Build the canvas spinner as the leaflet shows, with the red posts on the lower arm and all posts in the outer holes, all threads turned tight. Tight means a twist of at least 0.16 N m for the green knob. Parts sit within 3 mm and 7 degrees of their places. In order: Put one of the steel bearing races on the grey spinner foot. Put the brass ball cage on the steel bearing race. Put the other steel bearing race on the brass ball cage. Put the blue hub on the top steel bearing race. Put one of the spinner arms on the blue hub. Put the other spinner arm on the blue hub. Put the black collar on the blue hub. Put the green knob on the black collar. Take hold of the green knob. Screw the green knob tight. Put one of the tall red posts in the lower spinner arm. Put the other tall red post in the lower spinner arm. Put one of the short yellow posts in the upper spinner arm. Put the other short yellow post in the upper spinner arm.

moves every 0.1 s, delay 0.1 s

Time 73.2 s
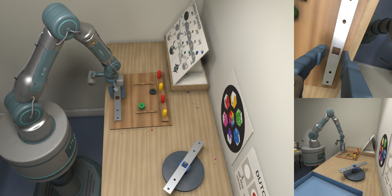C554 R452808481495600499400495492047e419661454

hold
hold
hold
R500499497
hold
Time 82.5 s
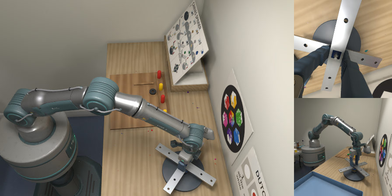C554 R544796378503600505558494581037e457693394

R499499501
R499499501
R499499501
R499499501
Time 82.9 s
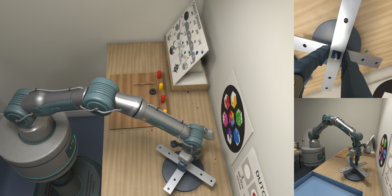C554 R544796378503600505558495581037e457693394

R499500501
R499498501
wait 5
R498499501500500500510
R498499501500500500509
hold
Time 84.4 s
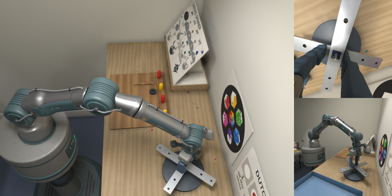C554 R544796378503600505558494581047e457693395

R499486503
R497477506499498500500
R491472520494488501500
R485475537488477503500
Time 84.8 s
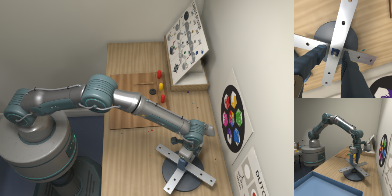C554 R544790380503600503556496583047e456691396

R481485547485469505500
R480496547484466507500
R481502543484466508500
R483503541484466508500
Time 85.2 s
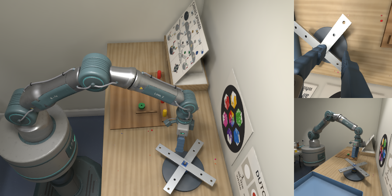C554 R535785402498597477505523597046e451680415

R484504539484466508500
R485503537485466508500
R486503535485466508500
R486503534485466508500
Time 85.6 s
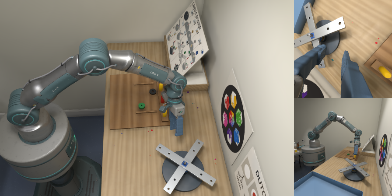C554 R529787418505589455453542578047e448678431

R487503534484466509500
R487503534484466509500
R488503534484466509500
R488502534484466509500
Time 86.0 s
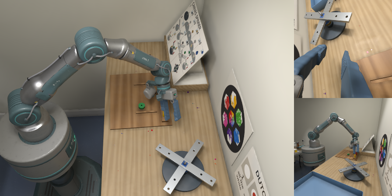C554 R525789432519579442420547538046e444678442

R488503534484467509500
R488503535484467509500
R488503537484467509500
R487503538483467508500
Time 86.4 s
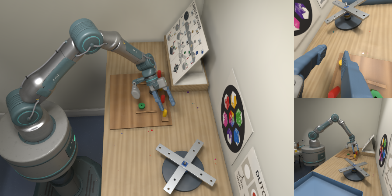C554 R519791450543566439410535474047e437677457

R487503540483467508500
R486504542483467508500
R485506546483466507500
R484509548483467506500
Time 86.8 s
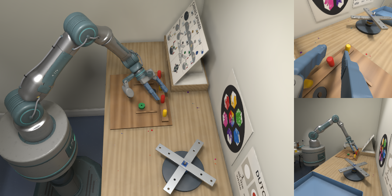C554 R515793467562558448429515431046e432678465

R485516546485471505500
R486522540487476505500
R491522524493486503500
R496517508498495501500
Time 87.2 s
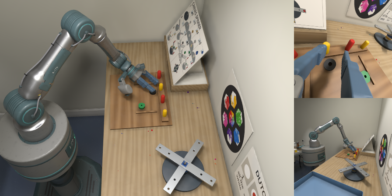C554 R508801486576554464462492408047e427683475

R499509500
R499502499
hold
hold
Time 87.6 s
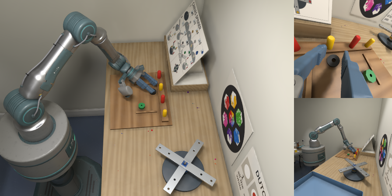C554 R508805487577554465464492407046e428686478

hold
hold
R500498498
R500498497
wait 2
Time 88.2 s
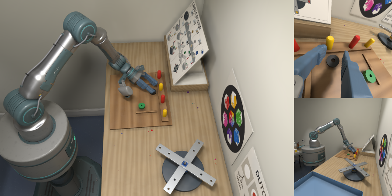C554 R508805487576554465463492407046e428686477

hold
R499500499
R499501499
R500503499
R499504499
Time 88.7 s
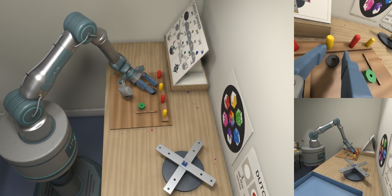C554 R508805487576554465463492407046e428687478

R499504499
R499504499
R499504499
R499503499
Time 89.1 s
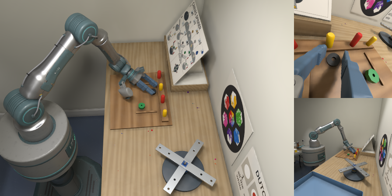C554 R509808487576554465463492407046e429689479

R499502499
R499502499
R499501499
R499501500
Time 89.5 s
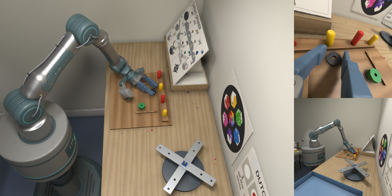C554 R509810487576554465463492407046e429690479

R499501499
R499498499
hold
hold
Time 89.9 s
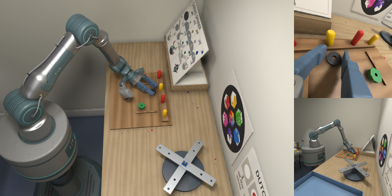C554 R509810487576554465463492407046e429690479

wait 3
R499498500501500500460
R500498501501500500460
R500499500500500499460
R499499499500500499460
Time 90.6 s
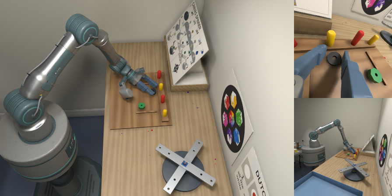C554 R509809487576554465463492407045e429690479

R499499499500500500490
R499499499500500500490
R499499499500500500490
hold
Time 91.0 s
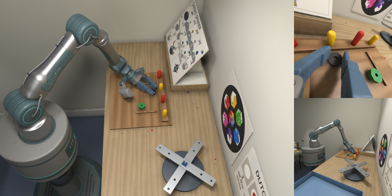C554 R509809487577554465463492407035e429690479

hold
hold
R499488499
R500475497
R503461487501500499500
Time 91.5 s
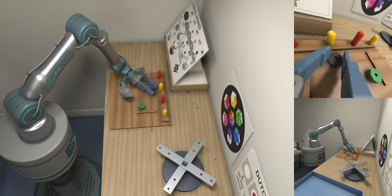C554 R509808487577554465463492407035e429689479

R506455474502501499500
R511460458502502499500
R514471446501503500500
R516482440500504501500
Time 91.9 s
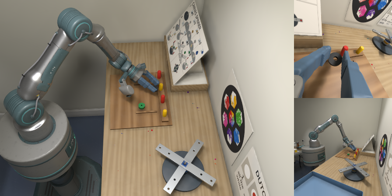C554 R513790474577554466462495408035e427672463

R516488438499505502500
R515490437499504502500
R515490437499504501500
R515490437499504501500
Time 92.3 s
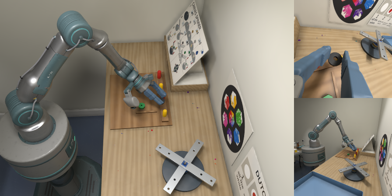C554 R520785447573556461457493410035e431666447

R516490438500504501500
R516490438500505500500
R516490437500505499500
R516490437500504499500
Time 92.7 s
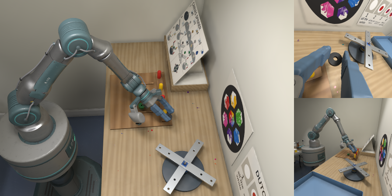C554 R527782423570557457452492412035e434664436

R516490437499504499500
R516490438499504498500
R516490439499505498500
R515493440499505498500
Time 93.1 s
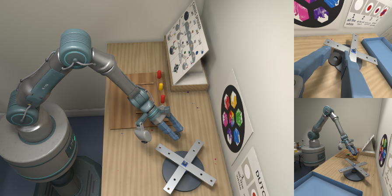C554 R535778392568556452447493416035e437664418

R514498444499505498500
R510504458499504499500
R506509474
R502512489
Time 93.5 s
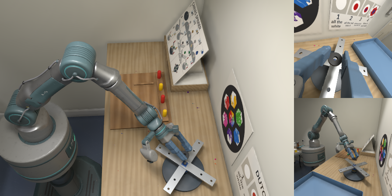C554 R541778372566554448442493419035e440667410

R500513497
R499508500500501500500
hold
hold
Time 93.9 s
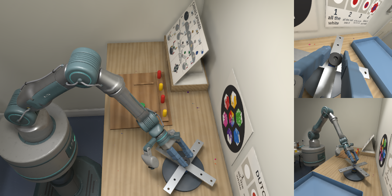C554 R542783368565554447441492420035e444671408

hold
hold
hold
R499499502
hold
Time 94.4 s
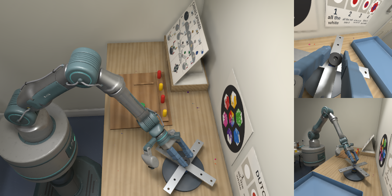C554 R542783369565554447441492420035e444671408

hold
hold
R499500500
R499501500
R499503500
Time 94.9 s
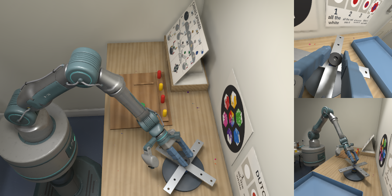C554 R542783369565554447441492420035e444671408

R499504500
R499504500
R499504501
R498502501
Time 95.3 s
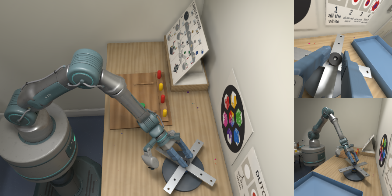C554 R542786369565554447441492420035e446673408

hold
hold
hold
R499499500
R499500500
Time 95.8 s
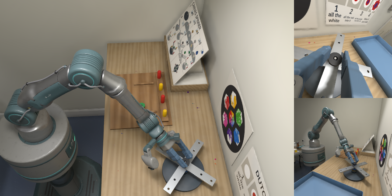C554 R541786369565554447441492420035e446673408

R499501500
R499501501
R499501501
R499501500
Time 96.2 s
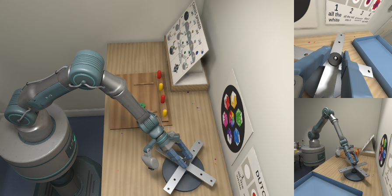C554 R542787369565554447441492420035e446674408

R499501500
hold
hold
hold
R499501500
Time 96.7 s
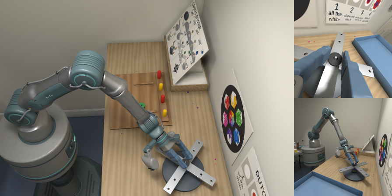C554 R542788369565554447441492420035e447674408

R499503500
hold
hold
hold
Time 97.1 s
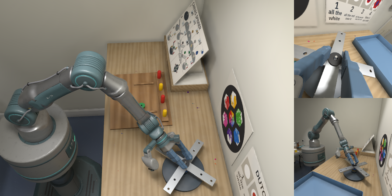C554 R542789369565554447441492420035e447675408

R499499501500499500512
hold
hold
hold
hold
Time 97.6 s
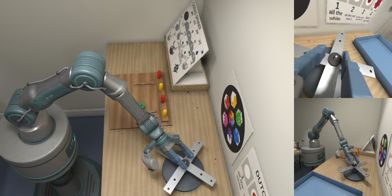C554 R542789369565554447441492419047e447675408

hold
R498498499
R496496499
R491490504
R485485512500501500500
R476483526502503502500
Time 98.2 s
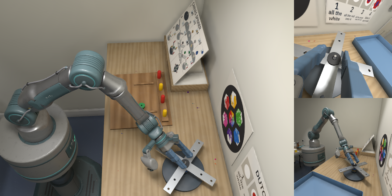C554 R539787370565554447441492420047e444671409

R469485538504505504500
R467492547506507506500
R468500552508508507500
R469507554511510508500
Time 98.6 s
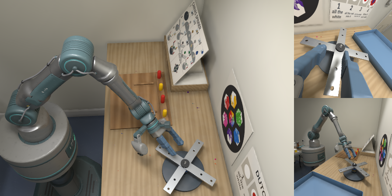C554 R527782387557562446435494424047e436663420

R469512555513512509500
R471513556515513510500
R471513555518513510500
R471513555520514509500
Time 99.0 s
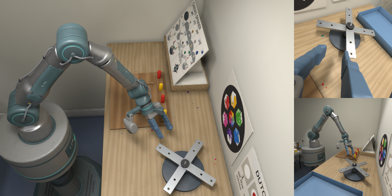C554 R514787411539578451423499436047e432661430

R470513555521514510500
R470513557522513510500
R471512558522512510500
R471512558521511510500
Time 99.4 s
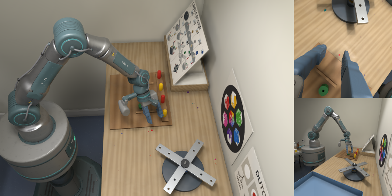C554 R501793435519594472411504454047e430661435

R472512557520510509500
R474514552517508509500
R477516545513505508500
R484517530508502505500
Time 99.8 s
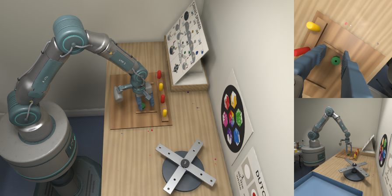C554 R489800458504600494406502467047e431663440

R492515515504501503500
R496509504
hold
R498499499
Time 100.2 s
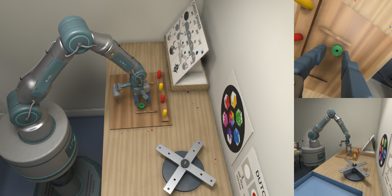C554 R487805464500600499405500468047e433666442

hold
hold
hold
R500499499
R500499498
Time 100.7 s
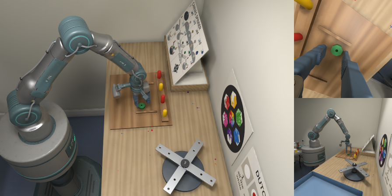C554 R486805465500600500405500468047e433666442

hold
hold
hold
R498507501500509499497
R498515502500517499500
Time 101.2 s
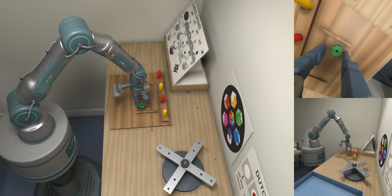C554 R487805464500600500405500470047e434666442

R498517501500512500500
R499513499501504500500
R499507498
hold
